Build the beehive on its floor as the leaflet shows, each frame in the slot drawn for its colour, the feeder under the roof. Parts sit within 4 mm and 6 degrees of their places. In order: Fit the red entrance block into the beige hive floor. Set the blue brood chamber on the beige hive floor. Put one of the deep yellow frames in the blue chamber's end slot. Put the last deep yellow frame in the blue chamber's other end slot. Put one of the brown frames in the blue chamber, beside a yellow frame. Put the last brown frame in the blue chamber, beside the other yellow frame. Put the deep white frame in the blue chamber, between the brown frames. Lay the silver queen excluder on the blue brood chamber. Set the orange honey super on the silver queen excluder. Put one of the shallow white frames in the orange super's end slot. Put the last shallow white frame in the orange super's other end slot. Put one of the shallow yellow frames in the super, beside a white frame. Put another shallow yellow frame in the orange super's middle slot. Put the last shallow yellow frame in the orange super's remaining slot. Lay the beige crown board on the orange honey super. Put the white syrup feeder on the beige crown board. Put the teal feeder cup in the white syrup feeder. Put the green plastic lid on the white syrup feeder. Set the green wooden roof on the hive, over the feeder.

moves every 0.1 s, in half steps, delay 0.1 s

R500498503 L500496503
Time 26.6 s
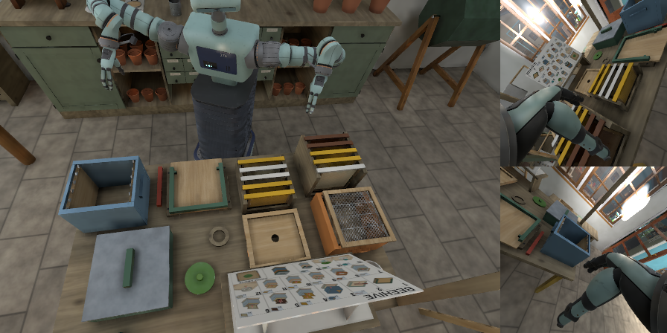C556 R380663460500600500476500403081t513490603i518589604m503590605e350630548 L574665445500600500525500597080t513510603i518411604m503411605e612659521

R500490503 L500490503e501488504
R500476506e500484500 L501478504e502466513
R501460507497500500500e500470503 L501462507497500500500e503444517
R501448507e497468497 L501450507e504434516
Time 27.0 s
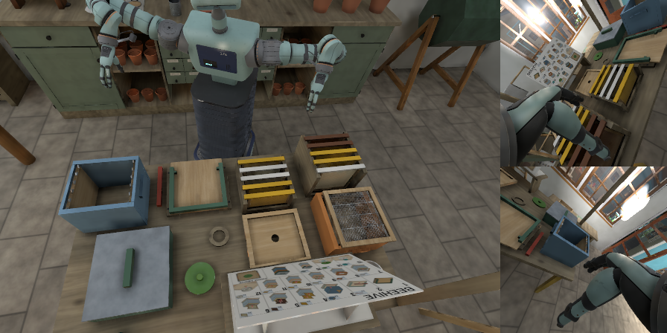C556 R380658460500600499476499403081t513490603i518589604m503590605e350626548 L574661445500600499525501597080t513510603i518411604m503411605e613653523

R500446506e494472492 L500448506e504436507
R499454501e493474490 L499452501e506442503
R499458499e494470492 L499456499e506444503
R499456499e497468492 L500454500e504442504
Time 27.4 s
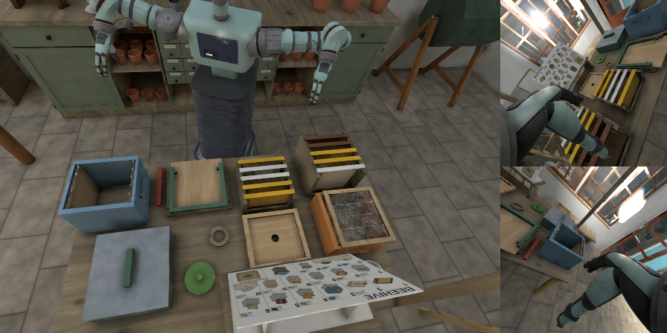C556 R380647461500600499476499403081t513490603i518589604m503590605e349620547 L574650445500600499525501597080t513510603i518411604m503411605e614639525

R501458501e499468493 L500458503e504446504
R501460501e500468494 L499458501500500500500e503448500
R499466501e500472494 L500462500e503456497
R499476499e499472496 L499474499e503462500
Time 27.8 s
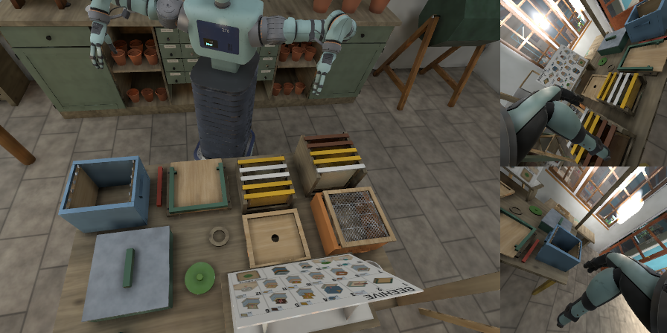C556 R380638460500600499476499403081t513490603i518589604m503590605e349613546 L574641445500600499525501597080t513510603i518411604m503411605e614628525

R499490499501500501500e500480497 L499488499500500500500
hold
R499500501500500500500
hold
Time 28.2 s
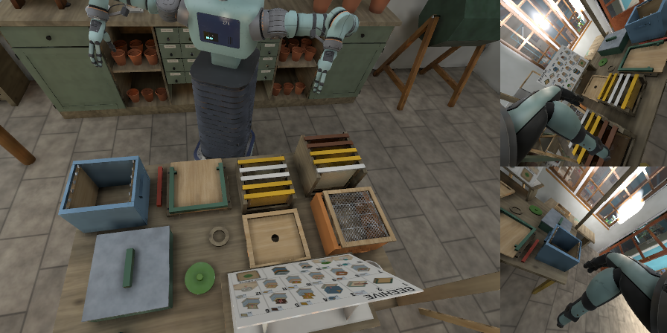C556 R380638460500600500476500403081t513490603i518589604m503590605e349610546 L574641445500600500525500597080t513510603i518411604m503411605e615625525

R500494503 L500496503500500500500
hold
R503496503500500497500
R510498498499500493500
